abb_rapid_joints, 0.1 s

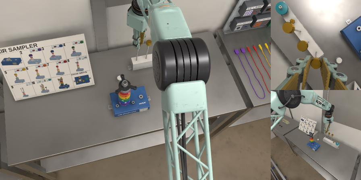R joints 6 56 62 0 62 -51, 1022 -110 1096, 0 0 -100, -71 71 0, 26. Torso joints 265. Base. Camera 318 148 2151, 39 -15 -91, -25 -97 5
MoveAbsJ [6.3,56.0,62.4,0.0,61.8,-51.5], vmax, fine, tool0;
g_MoveTo 25.8;
Set_torso [264.8];
Set_base [0.0,0.0,0.0];

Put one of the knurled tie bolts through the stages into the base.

MoveAbsJ [6.3,55.6,62.3,0.0,62.3,-51.5], vmax, fine, tool0;
g_MoveTo 12.1;
Set_base [0.0,0.2,0.0];
